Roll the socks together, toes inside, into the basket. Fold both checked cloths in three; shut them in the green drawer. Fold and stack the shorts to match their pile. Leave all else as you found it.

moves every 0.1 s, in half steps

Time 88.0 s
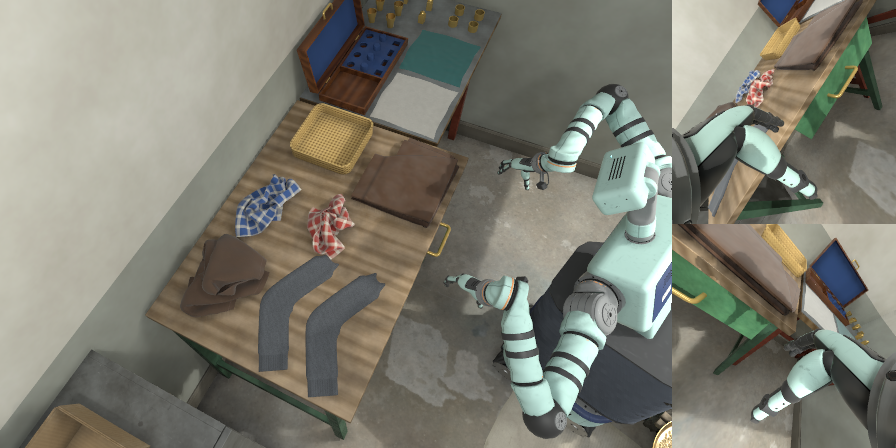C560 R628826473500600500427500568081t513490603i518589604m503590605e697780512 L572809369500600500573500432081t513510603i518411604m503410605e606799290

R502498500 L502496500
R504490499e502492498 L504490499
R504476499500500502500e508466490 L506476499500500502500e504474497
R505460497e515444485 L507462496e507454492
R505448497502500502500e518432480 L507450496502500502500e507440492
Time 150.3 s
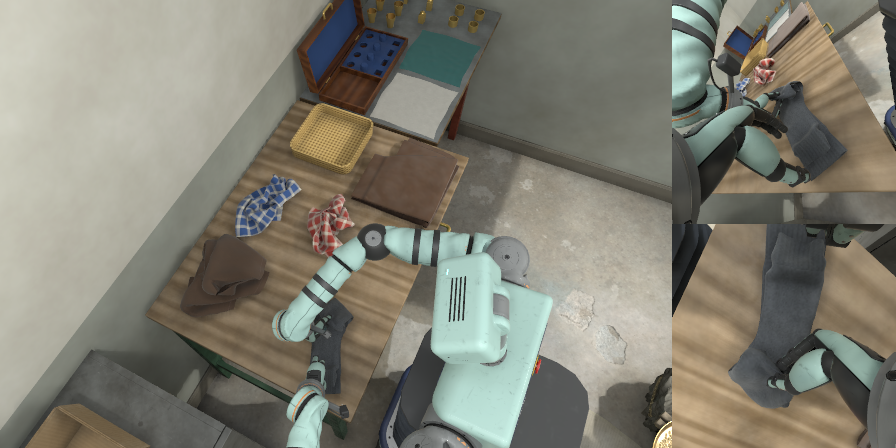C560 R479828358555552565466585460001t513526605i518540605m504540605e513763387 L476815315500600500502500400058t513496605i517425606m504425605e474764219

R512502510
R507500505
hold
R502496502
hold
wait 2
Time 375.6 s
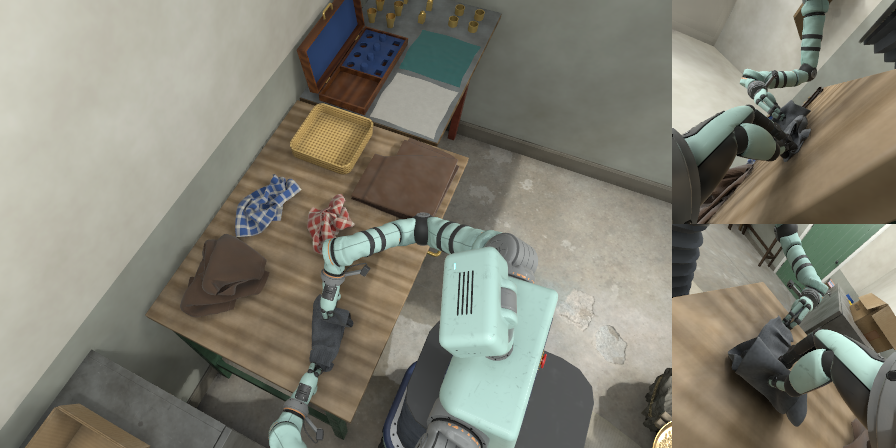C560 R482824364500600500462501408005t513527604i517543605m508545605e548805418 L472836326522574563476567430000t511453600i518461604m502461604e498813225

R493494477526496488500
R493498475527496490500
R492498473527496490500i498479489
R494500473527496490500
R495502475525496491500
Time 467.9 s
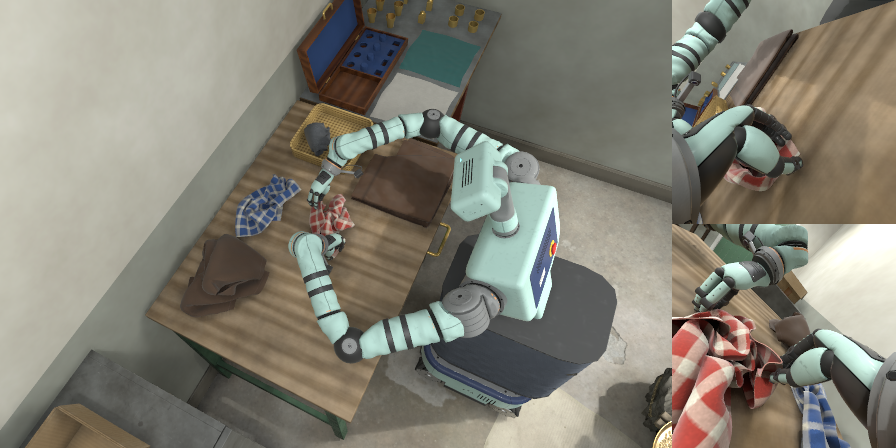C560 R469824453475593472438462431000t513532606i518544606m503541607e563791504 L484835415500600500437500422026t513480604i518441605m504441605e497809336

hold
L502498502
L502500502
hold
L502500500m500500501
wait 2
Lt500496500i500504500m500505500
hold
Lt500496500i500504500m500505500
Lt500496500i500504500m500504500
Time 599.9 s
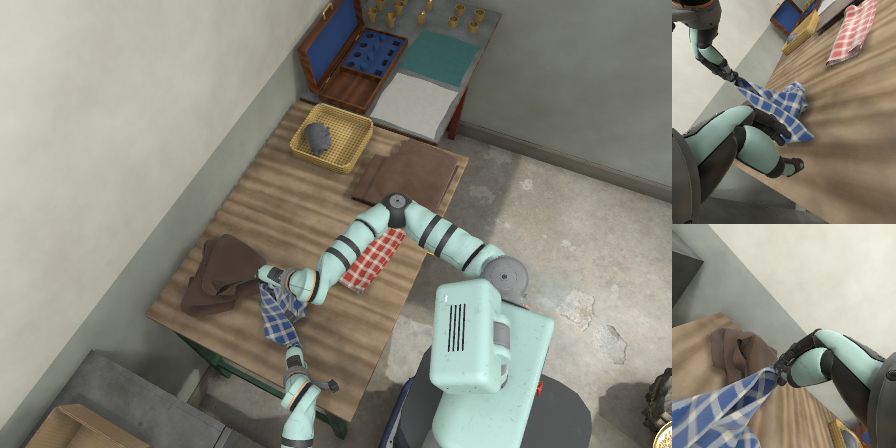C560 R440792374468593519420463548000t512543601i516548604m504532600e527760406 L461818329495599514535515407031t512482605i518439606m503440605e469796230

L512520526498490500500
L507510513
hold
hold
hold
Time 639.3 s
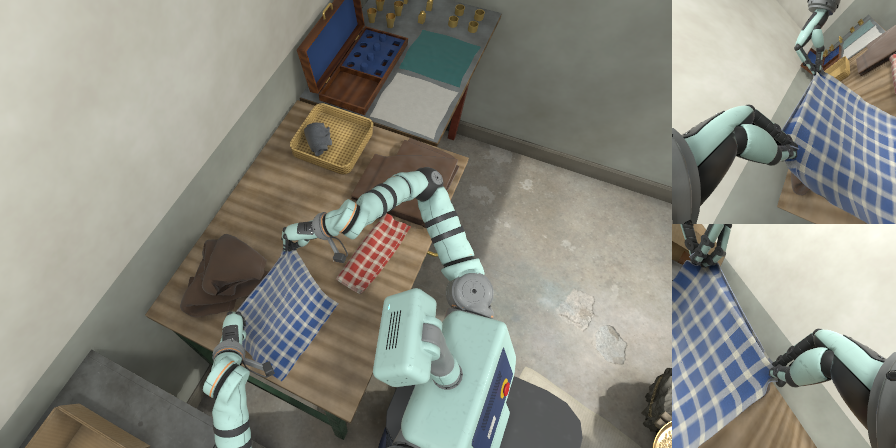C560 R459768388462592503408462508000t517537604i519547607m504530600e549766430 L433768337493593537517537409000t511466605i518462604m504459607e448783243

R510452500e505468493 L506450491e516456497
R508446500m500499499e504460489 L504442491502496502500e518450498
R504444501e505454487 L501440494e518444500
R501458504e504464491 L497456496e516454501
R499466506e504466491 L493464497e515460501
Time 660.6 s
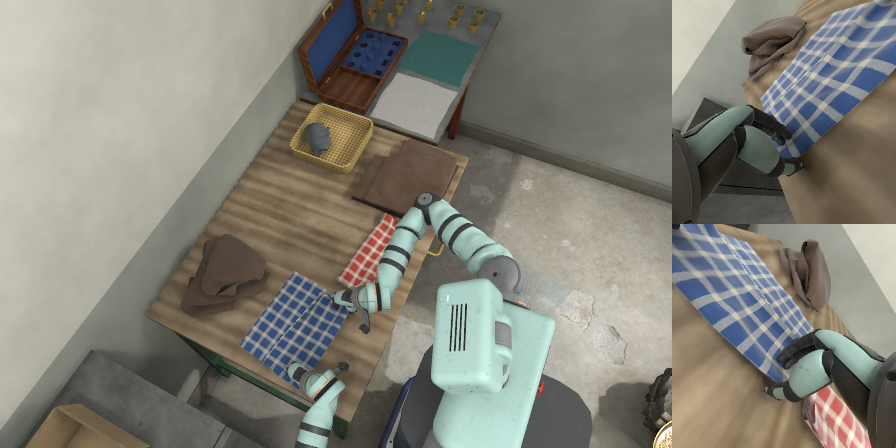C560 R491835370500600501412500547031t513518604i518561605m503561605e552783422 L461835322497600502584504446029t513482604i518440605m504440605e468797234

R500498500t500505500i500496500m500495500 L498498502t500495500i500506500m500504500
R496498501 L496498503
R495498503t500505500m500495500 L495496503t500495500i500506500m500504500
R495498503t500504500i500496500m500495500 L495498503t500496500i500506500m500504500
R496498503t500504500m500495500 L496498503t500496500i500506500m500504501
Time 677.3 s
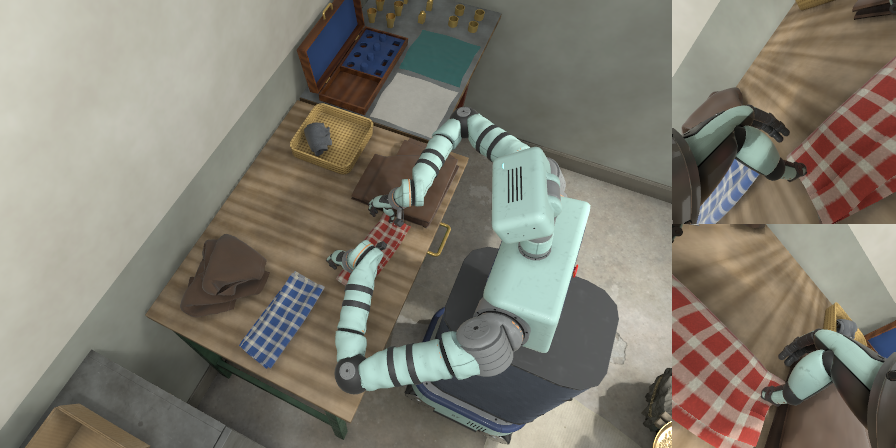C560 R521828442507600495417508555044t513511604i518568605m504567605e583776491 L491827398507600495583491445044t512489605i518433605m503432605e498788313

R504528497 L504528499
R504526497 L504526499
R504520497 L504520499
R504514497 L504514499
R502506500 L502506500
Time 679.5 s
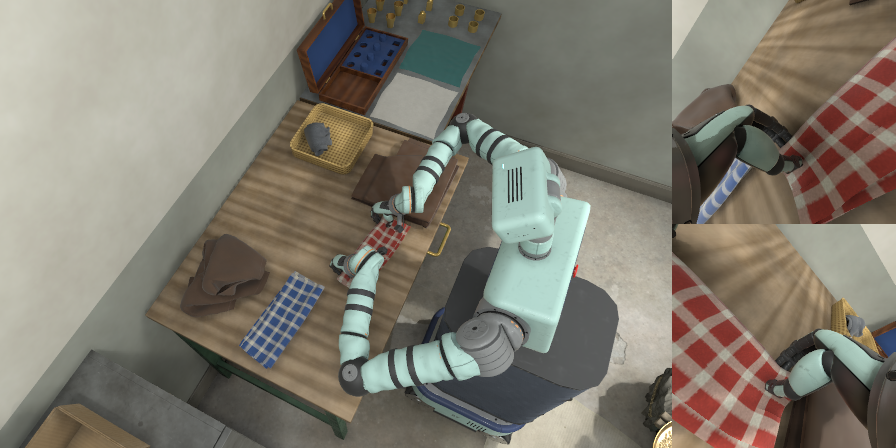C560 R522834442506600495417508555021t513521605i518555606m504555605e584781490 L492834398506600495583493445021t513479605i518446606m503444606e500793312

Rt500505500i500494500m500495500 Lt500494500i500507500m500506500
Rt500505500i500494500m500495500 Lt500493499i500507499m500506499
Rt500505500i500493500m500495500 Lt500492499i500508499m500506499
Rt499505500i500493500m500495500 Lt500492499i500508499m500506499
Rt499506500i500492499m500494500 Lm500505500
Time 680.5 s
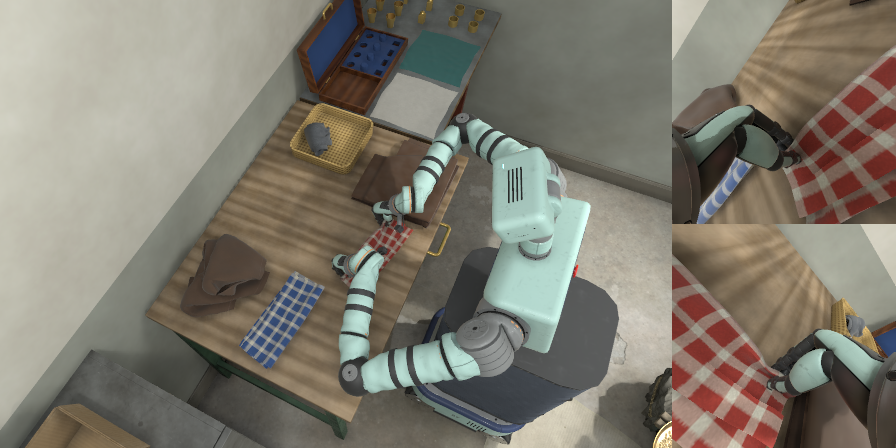C560 R522834442506600495417508555005t512525606i518543606m503541606e584781490 L492834398506600495583493445005t513474605i518456606m503457606e500793312

Rt505539482i497478488m501491493 Lt501483495i499509497m501505497
Rt507538481i496476487m501490494 Lt502471488i498517492m501508494
Lt504463482i497523488m501511492
Lt504465482
R502498500t508537480m501487492
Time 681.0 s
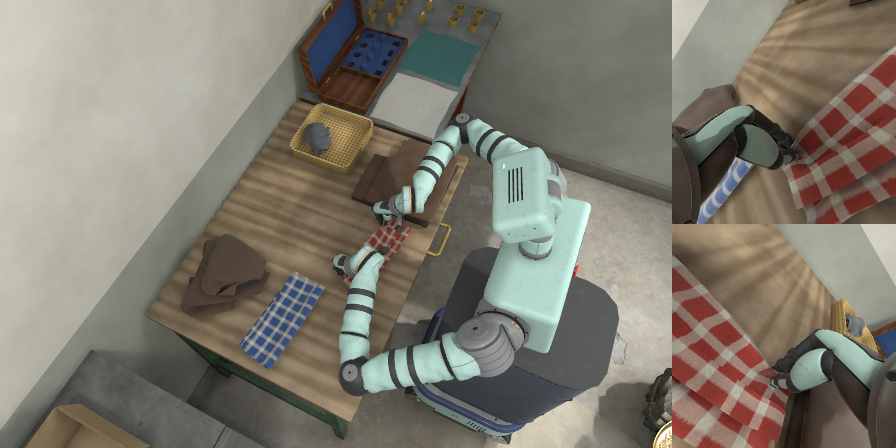C560 R522834441506600496417508555000t509529605i518539605m504543606e584781490 L492834398506600496583493445000t514470605i518458606m503457606e500793313

Rt508538480 Lt504466482m501512493
R502494500502500502500 L502496498t504466482i497523487
R502488500 L502490498502500502500m501513493
R502480500501500504500 L502482498503500504500t504465482i497524487
R502474500501500504500 L502474498503500504500
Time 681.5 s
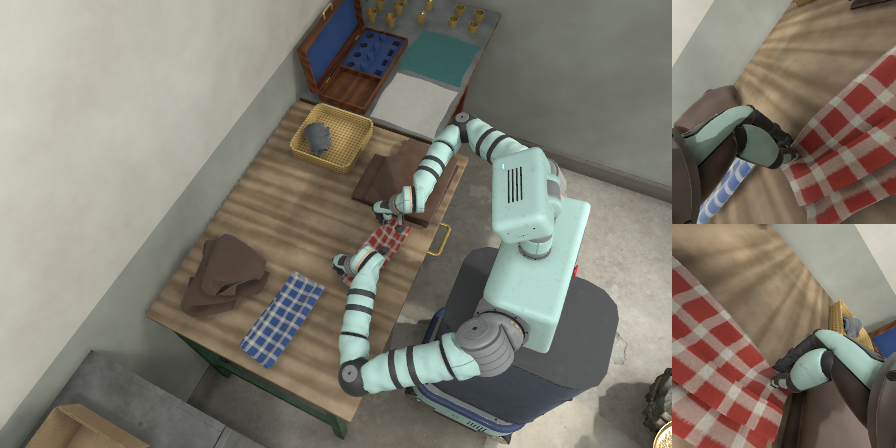C560 R522832441505600497417506555000t509529605i518539605m502543606e584780490 L492832398505600497583494445000t514470605i518457606m503458606e500792312

R504470499503500504500 L504470497503500504500
R504468497503500504500 L504468499501500504500t504465481
R502468498503500504500 L504468499501500506500m502513492
R502470500503500504500 L504470497503500504500
R502474500503500504500 L504476497502500502500
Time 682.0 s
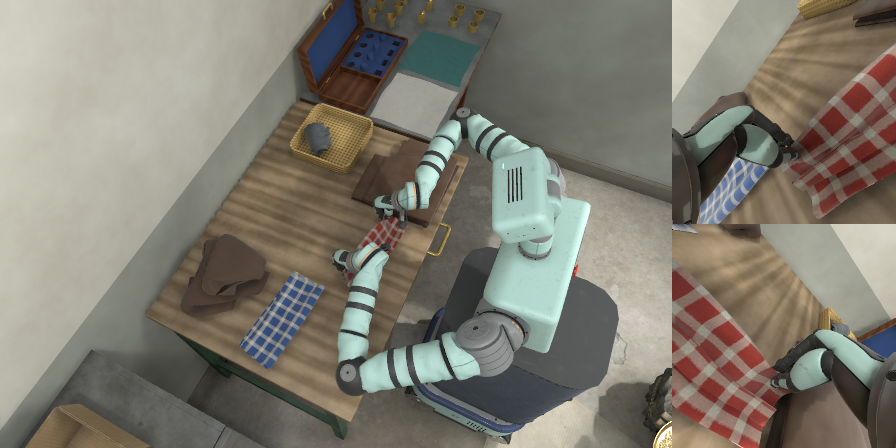C560 R522825441501600499417501556000t509530605i518539605m502543606e583776491 L492824398501600499583498444000t514469605i518457606m502458606e499789312

R502480498 L502482498501500504500
R502488498 L502488500i497525486
R502494500 L502492500
hold
R504496499500500502500
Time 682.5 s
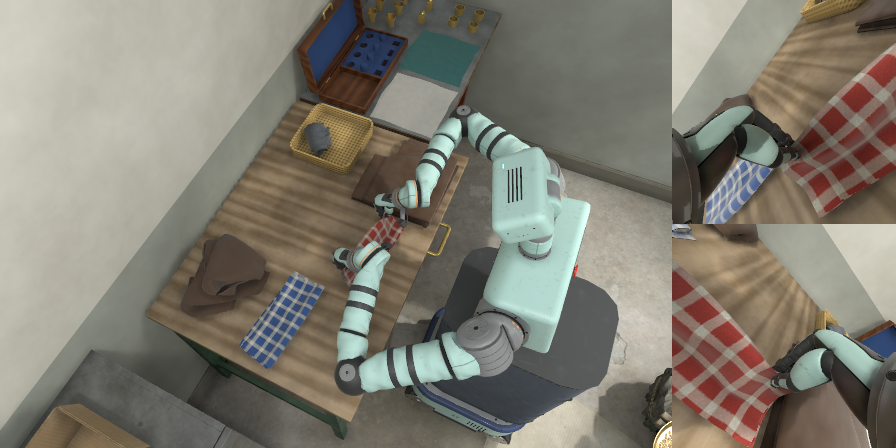C560 R521822441500600500417500555000t509530605i518539605m502543606e583774491 L492822398500600499583500444000t514469605i518457606m502458606e498788312

hold
hold
hold
R498502502497500496500 L498500502499500496500
R493504504494500493500 L493504506496500493500
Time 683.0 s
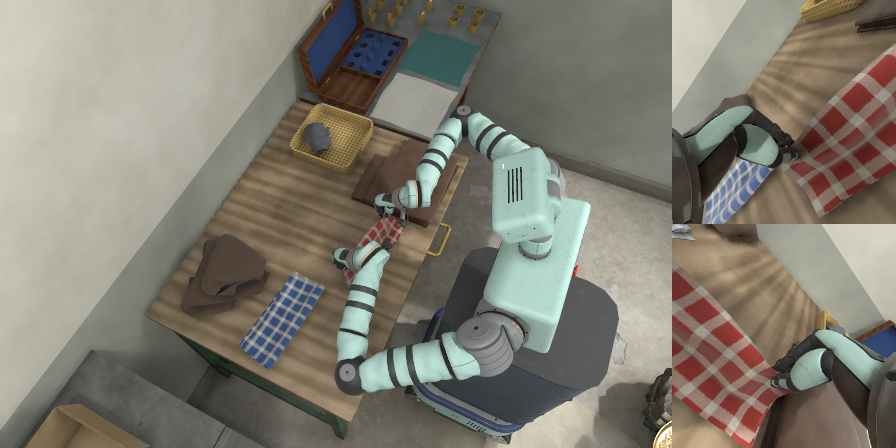C560 R521823442501600499417501556000t509530605i518539605m502543606e583775491 L492822398501600499583499444000t514469605i518457606m502458606e498788312

R489506506494500489500 L489508506492500489500
R488510509491500486500 L486512509491500486500
R486514511488500484500 L484514512488500484500
R484516512488500484500 L484514512488500482500
R484516510488500482500 L484516510488500482500
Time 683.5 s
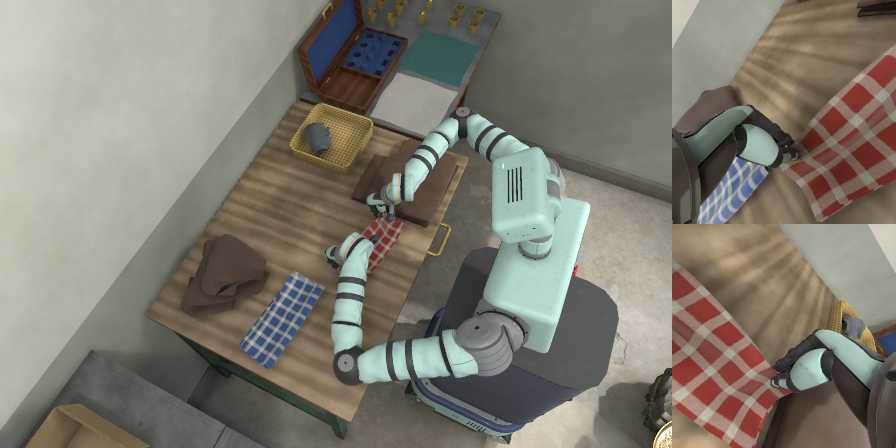C560 R518827444515598490418518555000t509530605i518539605m502543606e582776490 L488826401515598489582481445000t514469605i518457606m502458606e497787318

R486516509488500482500 L486516509488500484500
R486514509489500486500 L486516509489500486500
R488514509489500488500 L488516509491500486500
R493512508492500489500 L491512506494500489500
R495508505494500493500 L495506503494500493500
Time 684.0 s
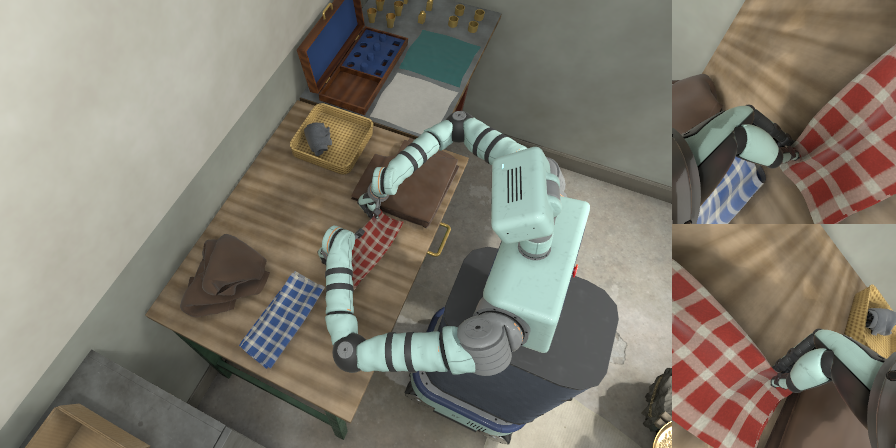C560 R514832446529594480422535552000t509530605i518539605m502543606e580778488 L484832403530593480578464448000t514470605i518458606m502458606e497787325

R498502502497500496500m502487493
R502498500
hold
hold
L502498500
hold
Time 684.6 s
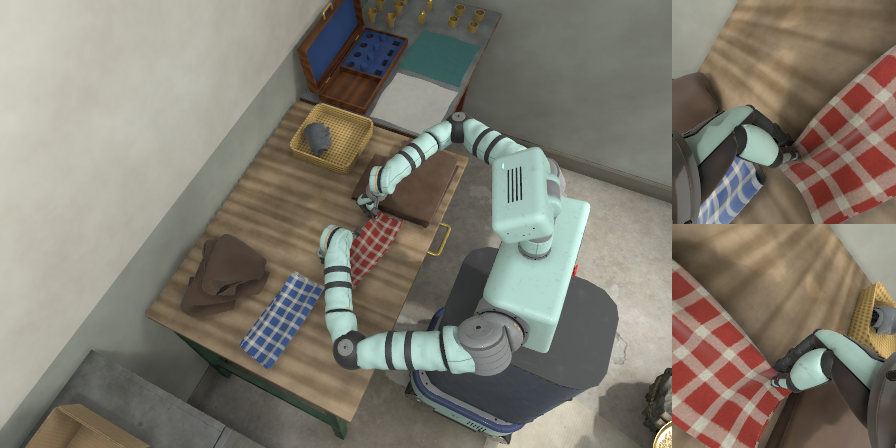C560 R514832447531593479423537552000t509530605i518539604m504543606e579778488 L484832403531593479577463449000t514470605i518458606m502458606e497786326

hold
L502500498
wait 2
L502496500
hold
Rt508534483i497482490m500489493 Lt503468484i497521489m502510494
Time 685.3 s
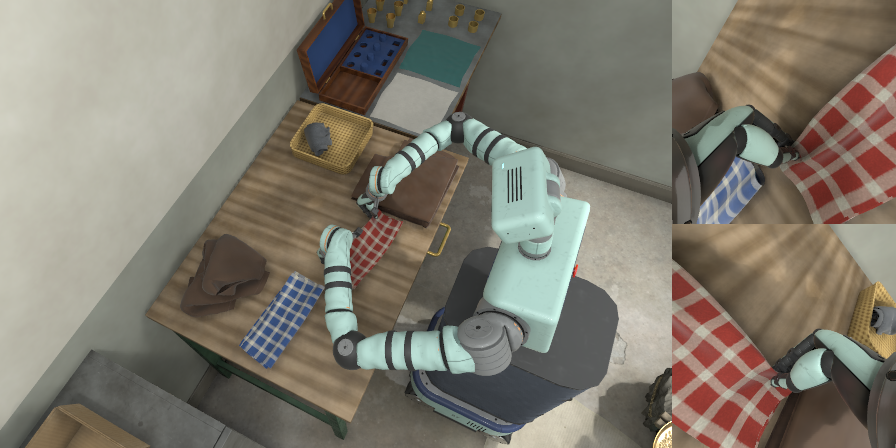C560 R514832447531593479423537552000t509530605i518539604m504543606e579778488 L484832403531593479577463449000t514470605i518458606m502458606e497787326

Rt505518493i499497497m500499497 Lt501484493i499507496m501499497
Rt504498499i500515502m498512500 Lt499504499i500490500m500487499
Rt504489500i500517502m498513500 Lt499511500i500485501m501484500
Rt504486500i499517499m498514499 Lt499514500i500483499m501485500
R502498500m499507500 Lt500510500i500490499m501493500
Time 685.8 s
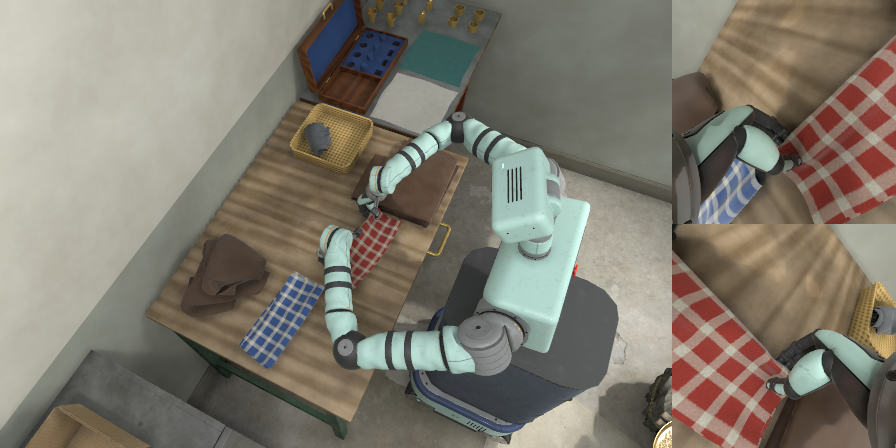C560 R514832447531593479423537552024t513521605i518557605m504558605e580778488 L484832403531593479577463449025t513479604i518442606m503441605e497787326

Rt500496500i500504499 Lt500504500i500497499
hold
Rt500501500i500499501m500499500 Lt500499500
Rt500501500
Ri500499500
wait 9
L502496498
hold
hold
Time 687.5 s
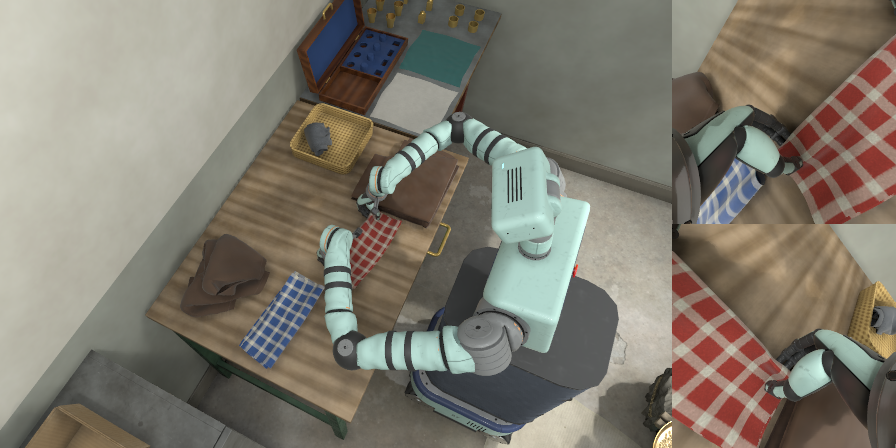C560 R514833447531593479423537552027t513520604i518559605m503559606e580778488 L484832403531593479577463449027t513480604i518441605m504441605e497787326

R498486500502500502500 L500488500502500502500
R496476501503500505500 L498478500503500505500
R498468500506500509500 L498468498506500507500
R500462500508500511500 L500460498508500511500
R504458499511500514500 L503456493510500516500
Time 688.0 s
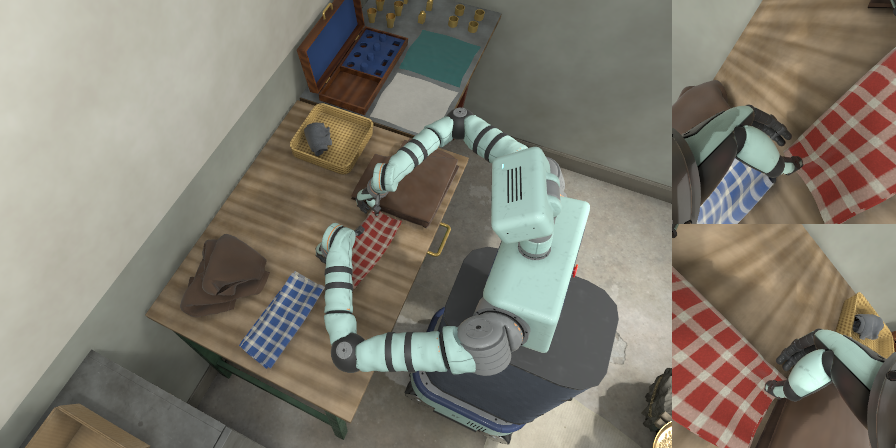C560 R513825447524596484420529553027t513520604i518559605m503559606e580775489 L483825403524596484580471447027t513480604i518441605m504441605e496784324

R510456498512500518500 L506456491512500518500
R516456499512500520500 L507456484514500518500
R518458498512500520500 L510458479512500520500
R522460497514500518500 L516462478512500518500
R524466497512500516500 L516466478512500516500
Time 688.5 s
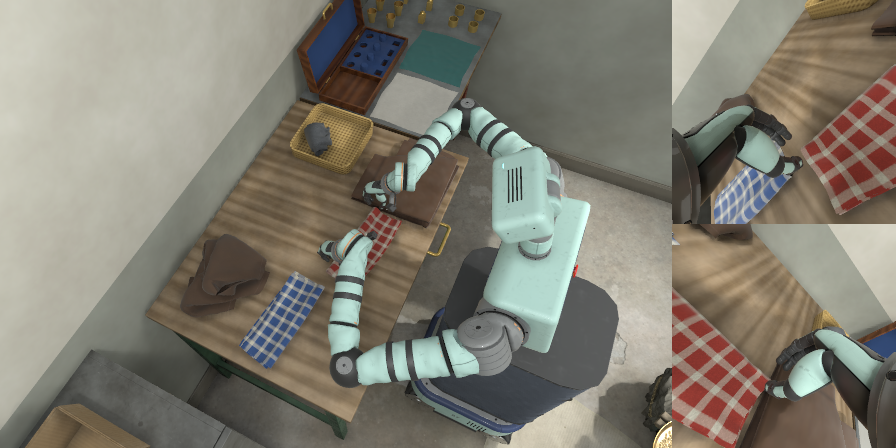C560 R516815447505600496417507555027t513520604i518559605m503559606e583769492 L485815399506600496583493445027t513480604i518441605m504441605e496781315

R522474497509500512500 L514472479509500512500
R518480498506500509500 L513480483506500509500
R510488500 L508488490
hold
R502498498 L502498500
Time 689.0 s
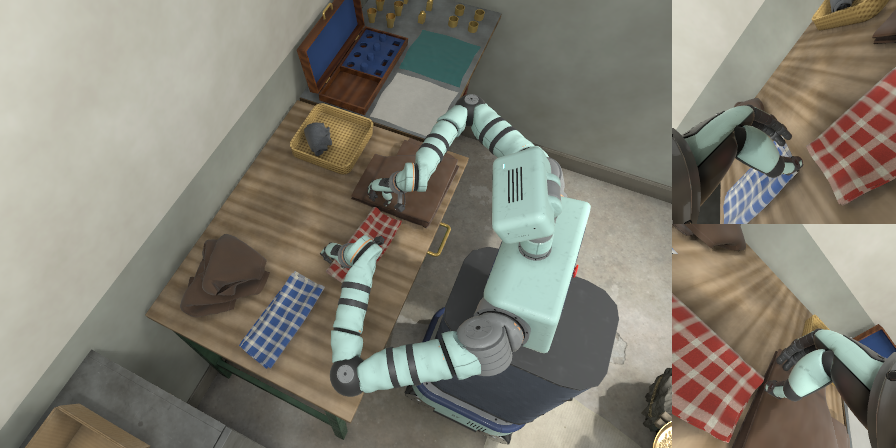C560 R519812447500600499417500556027t513520604i518559605m503559606e586766493 L487811396500600500583500444027t513480604i518441605m504441605e496780310

hold
B499500500
B493501500
B481504500
B468506500
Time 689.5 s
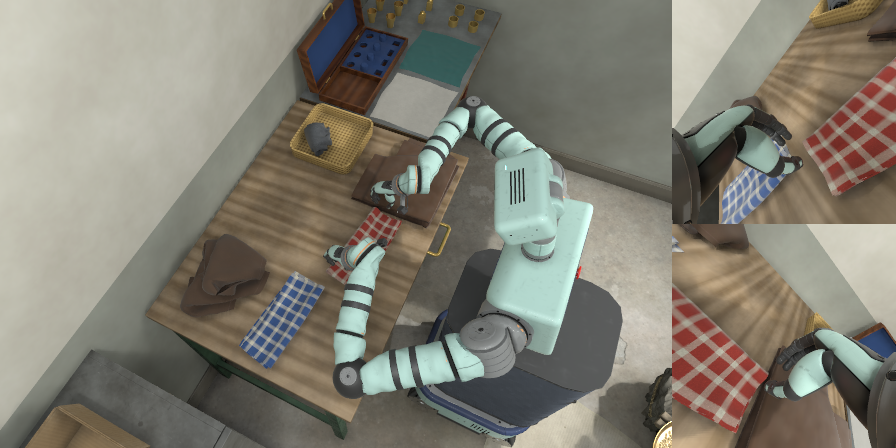C560 R523813445500600499417501556027t513520604i518559605m503559606e589766491 L490812394501600499583499444027t513480604i518441605m504441605e499779307

R511490492502500502500 B456508499
B448511499
B443512500
B442511500
B444511499
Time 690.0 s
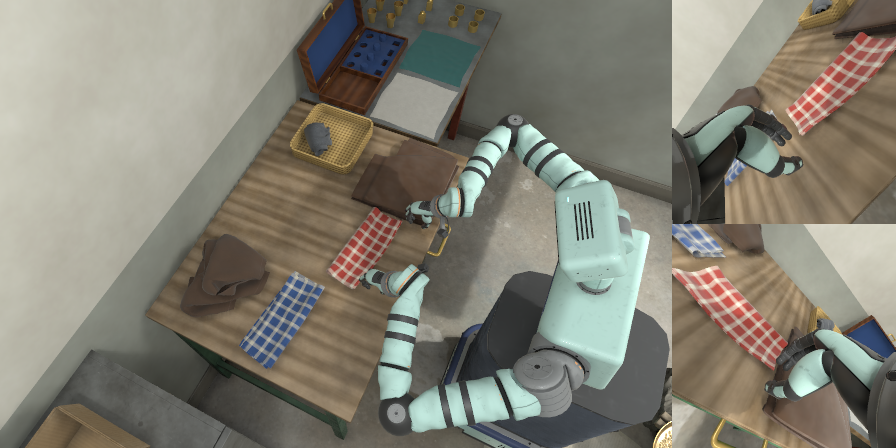C560 R546811427499600500417500556027t513520604i518559605m503559606e612766473 L513811376500600500583500444027t513480604i518441605m504441605e522779290

B449510499
B457508500
B468506500
B482504500
hold
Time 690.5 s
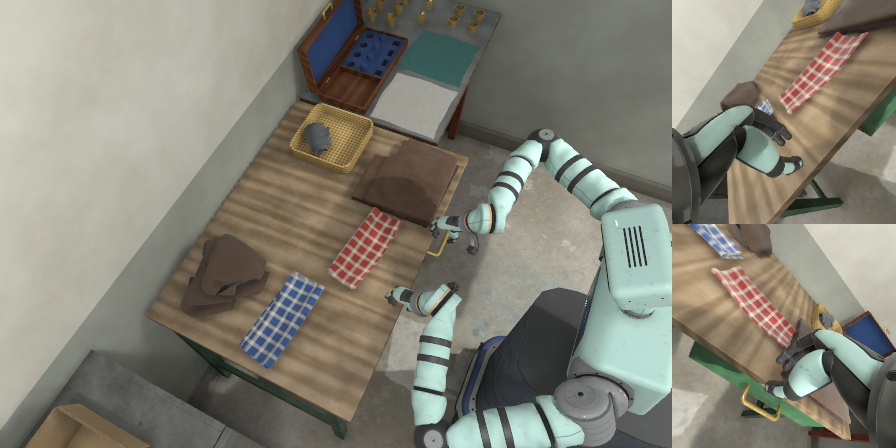C560 R563811414499600500417499556027t513520604i518559605m503559606e629767460 L531811363500600500583500444027t513480604i518441605m504441605e539780278

hold
hold
hold
hold
hold
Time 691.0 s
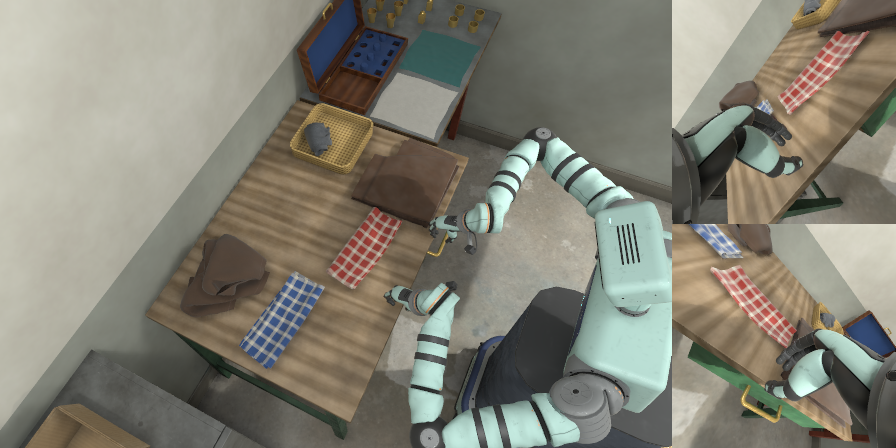C560 R562811414499600500417500556027t513520604i518559605m503559606e629766460 L530811364500600500583500444027t513480604i518441605m504441605e539779277

hold
hold
hold
hold
R511502504503496504500t500496500i500505500m500504500
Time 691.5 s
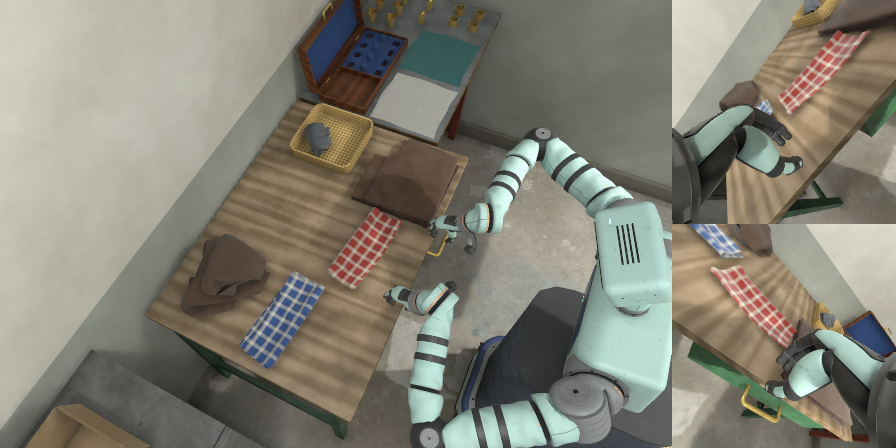C560 R562812415499600500417499556027t513520604i518559605m503559606e629766460 L530811364500600500583500444027t513480604i518441605m504441605e539780277

R519508510504494507500t500494500i500507500m500507500
R525516519504490511500t500494500
R532524524507486513500
R536530525509486514500
R536534525510484516500
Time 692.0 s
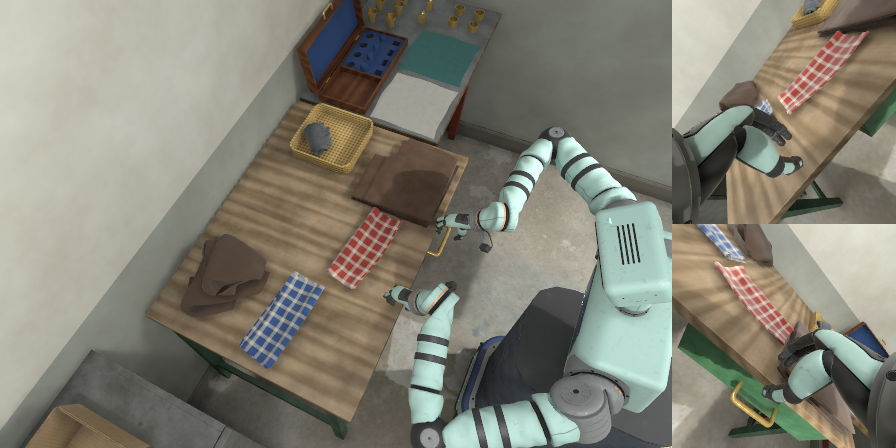C560 R569819421487599506412486545040t513513604i518566605m503566606e642772465 L530811364500600500583500444027t513480604i518441605m504441605e539780277

R534536527510484516500
R534538527508484517500
R534542526508484519500
R532546526508486519500
R530550526506486519500
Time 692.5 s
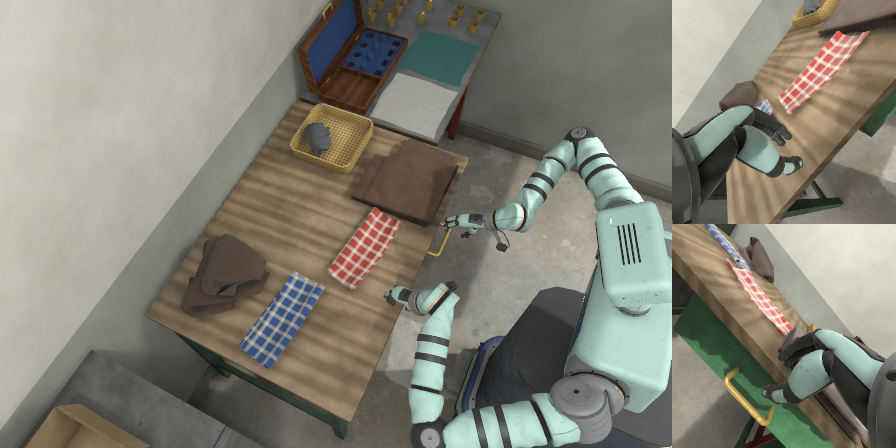C560 R578831429470595510410468530040t513513605i518566605m503566606e662776468 L530811364500600500583500444027t513480604i518441605m504441605e539780277

R530552526504486520500
R529552522506488517500e546512496
R525548519506488517500
R520540516505490513500
R515528511504494509500
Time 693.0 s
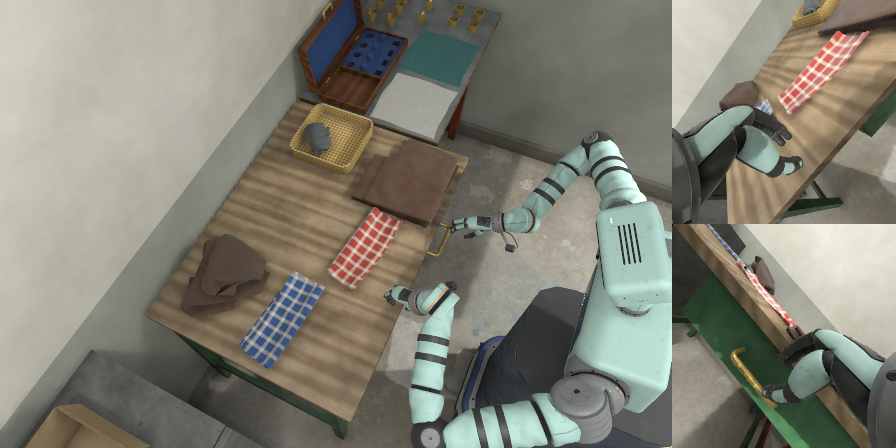C560 R584845435455589510413454519040t513513605i518566605m503566606e675780467 L530811364500600500583500444027t513480604i518441605m504441605e539780277

R507514505501496506500
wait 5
R500496498
hold
hold
R498502500500500502500t500504500i500497500m500497500
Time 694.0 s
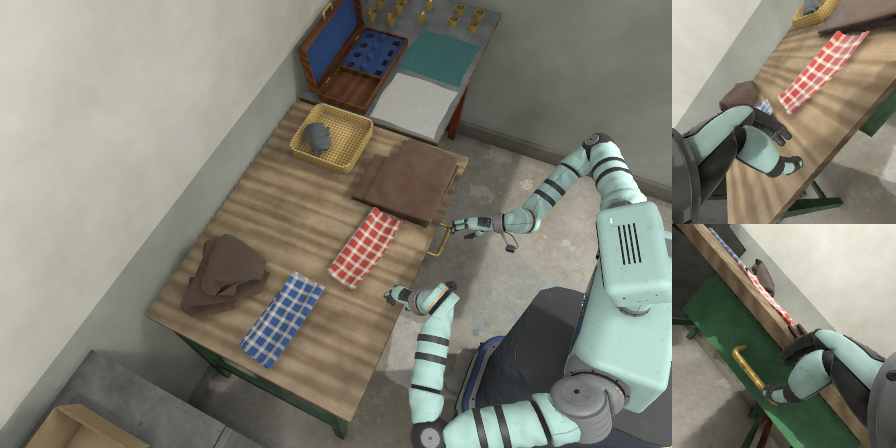C560 R584846435454588509414453518040t513513605i518566605m503566606e676781467 L530811364500600500583500444027t513480604i518441605m504441605e539780277

R496506501t500505500i500498500m500498500
R493512504501500504500t501515498i500491499m500495499
R489516506501500506500t500502500i500498500m500498500
R489520506501500506500t501511498i500492499m500494499
R487520507501502506500t499494500i500502500m500499500
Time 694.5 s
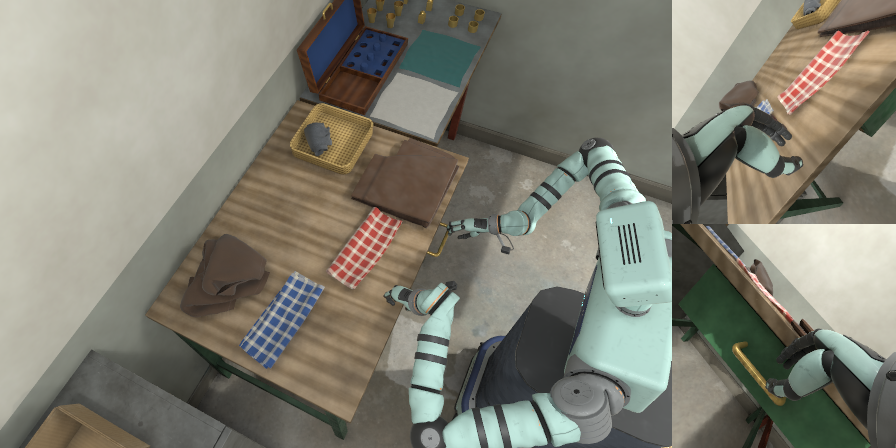C560 R581850437450586510415449517025t513523604i518559605m503561605e675786465 L530811364500600500583500444027t513480604i518441605m504441605e539780277

R487520507502502508500m500501500
R487522507502500508500t499493501e489524494
R487522507
R485520505502500502500
R486518503502500502500
